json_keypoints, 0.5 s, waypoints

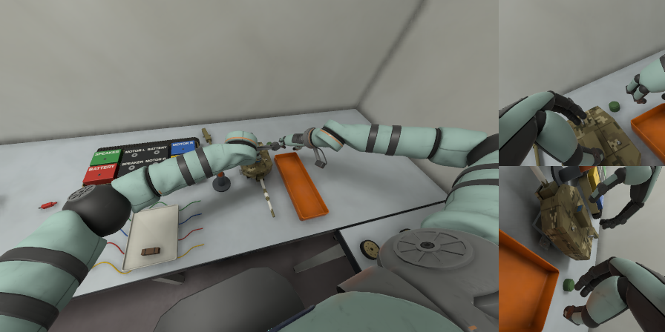R 512 -375 867, 39 -33 -86, 64 76 0, 25, tips 13 21 105, 18 58 105, 3 58 105. L 508 -232 897, 3 -46 -89, -99 10 -8, 46, tips 12 -10 104, 18 -69 105, 3 -69 105. Base. Head -22 43. Camera 156 -34 1324, 55 -27 -79, -37 -93 6
{"right": {"points": [465.0, -335.4, 970.4, 497.6, -392.4, 867.5, 526.5, -358.1, 867.4], "thumb": [12.8, 20.6, 104.5], "index": [17.5, 58.2, 105.1], "middle": [3.4, 58.0, 105.1]}, "left": {"points": [504.7, -176.8, 1003.5, 475.0, -228.7, 894.2, 540.9, -235.2, 899.6], "thumb": [12.1, -9.9, 104.0], "index": [17.7, -69.0, 105.3], "middle": [3.5, -69.0, 104.9]}, "base": [0.0, 0.0, 0.000], "head": [-0.383, 0.750]}

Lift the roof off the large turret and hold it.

{"right": {"points": [465.0, -335.4, 970.4, 497.6, -392.2, 867.5, 526.4, -358.0, 867.4], "thumb": [12.9, 20.6, 105.0], "index": [17.5, 58.3, 105.1], "middle": [3.4, 57.4, 105.1]}, "left": {"points": [505.6, -176.3, 995.1, 475.9, -228.0, 885.9, 541.6, -234.4, 891.1], "thumb": [12.2, -9.7, 104.0], "index": [17.7, -68.7, 105.4], "middle": [3.5, -69.1, 104.9]}}
